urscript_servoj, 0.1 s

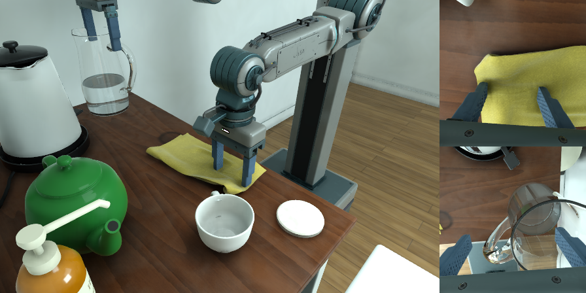R joints 33 -2 78 -2 -111 0, 656 -221 198, 0 0 -100, 0 -100 0, 110. L joints 26 -5 59 -4 -85 4, 630 189 14, 0 -1 -100, 3 -100 1, 65. Torso joints 931. Camera 982 500 392, -59 -58 -56, -71 71 1
servoj([0.5760, -0.0393, 1.3604, -0.0359, -1.9352, 0.0074]) # right
rq_move(0) # right
servoj([0.4600, -0.0808, 1.0267, -0.0675, -1.4823, 0.0749]) # left
rq_move(103) # left
set_torso([0.931])

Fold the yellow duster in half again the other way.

servoj([0.5770, -0.0403, 1.3586, -0.0374, -1.9348, 0.0075]) # right
servoj([0.4593, -0.0533, 1.0243, -0.0461, -1.4806, 0.0609]) # left
